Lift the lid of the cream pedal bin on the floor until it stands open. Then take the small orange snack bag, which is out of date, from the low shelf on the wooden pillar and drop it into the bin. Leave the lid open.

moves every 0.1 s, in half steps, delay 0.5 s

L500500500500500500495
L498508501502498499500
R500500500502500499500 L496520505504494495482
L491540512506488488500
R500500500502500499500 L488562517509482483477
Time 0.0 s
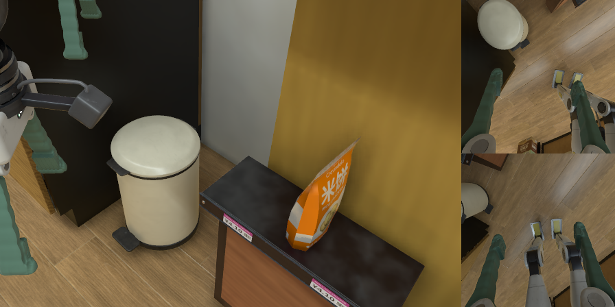C543 R451597321500600500507500400124e402544249 L444587406500600500507500400124e363546377

R500500500502500499500 L483578521511478479500
R500500500502500499500 L483586524512476476478
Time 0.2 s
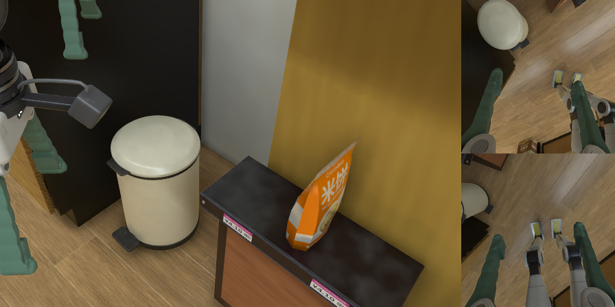C543 R451597321500600500507500400124e402544249 L444587406500600500508500400124e362546377

R500500500503500498500 L483588524513476475500
R500500500505500496500 L483590524515474473478
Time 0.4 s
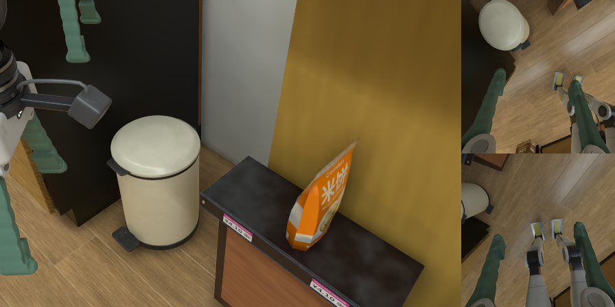C543 R451597321500600501507501400124e402544248 L443591407504600502512502401106e358545376

R500500500505500496500 L481590525515474473500
R501500502505500496500 L481588525515474473478
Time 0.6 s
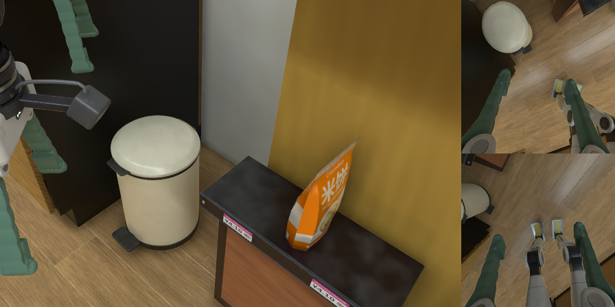C543 R451597321501600501507501400124e401544248 L441600409510599507520505402091e351544376

R501500502505500496500 L483588524513474475500e484492469
R501500502505500496500 L481590525513474475478
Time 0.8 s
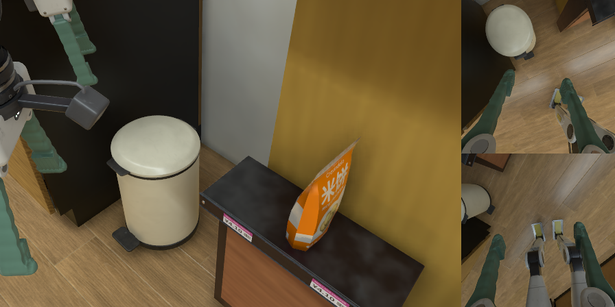C543 R451597321502600502507502400124e401544247 L440609412518598513529507405077e343542376

R500500500504500495500 L481588525515474473500
R500500500504500495500 L481588525515474473478
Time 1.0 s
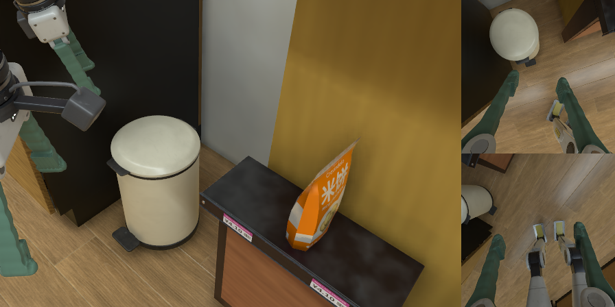C543 R450597321503600504507504400124e400544246 L438619414525595520539509408062e337539378

R500500500503500498500 L483586524514474476500
R500500500503500498500 L483584524513476477500
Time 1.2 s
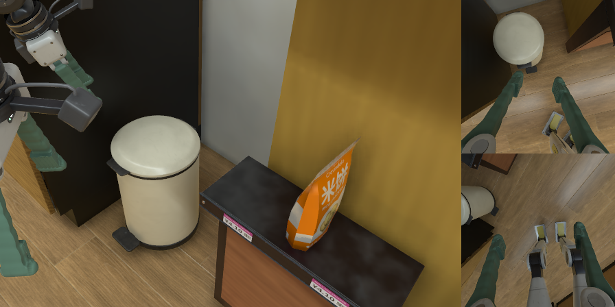C543 R451597321504600506507506400124e399545246 L436628417532591527548509413047e335539375

R501500502 L483578521511478479489
R501502502502500499500 L484568518511480481500
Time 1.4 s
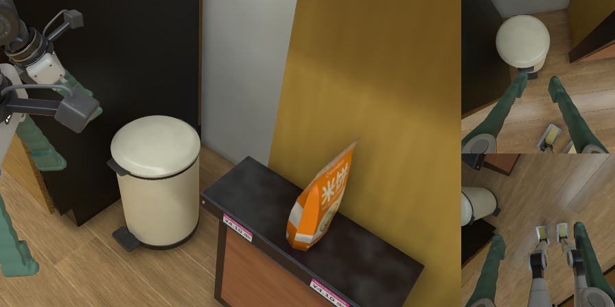C543 R451597321506600507507507401124e398545244 L434638420537586535557508418033e336539372

L487558515509482483489e572518507
R500500500 L490548513507486487500e566516517
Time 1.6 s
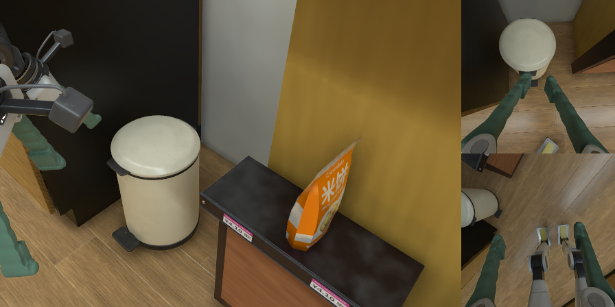C543 R451597321507599509507508401124e397545244 L432647423541581543565507425018e340540370

R500500500502500499500 L493536511505490491500e559512514
L495522506502494496500e539506508
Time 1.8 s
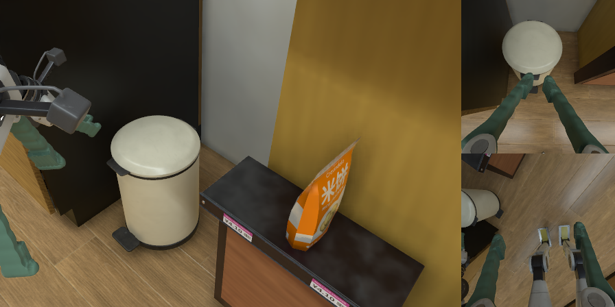C543 R451597321508599509508509401124e397545243 L430656425543575549572504430011e346542369

Le517502502
hold
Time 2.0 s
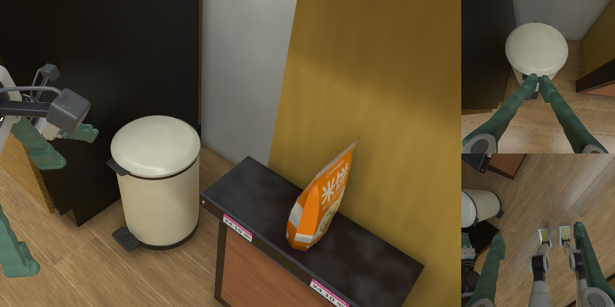C543 R451597321508599510507509401124e396545243 L428662427545570555576502435000e354544369

hold
hold
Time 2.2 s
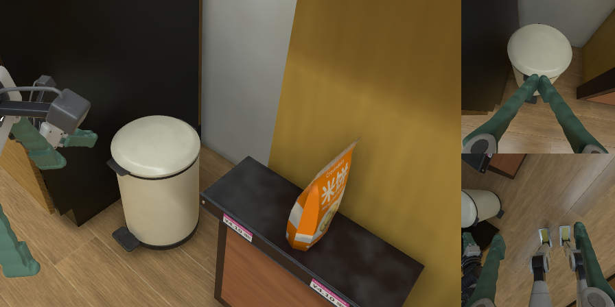C543 R451597321509599510507510401124e396545243 L428666428546567558579500438000e361545371

R499504498 L498506497e500506500
R496516498e500516497 L493516498e497514500
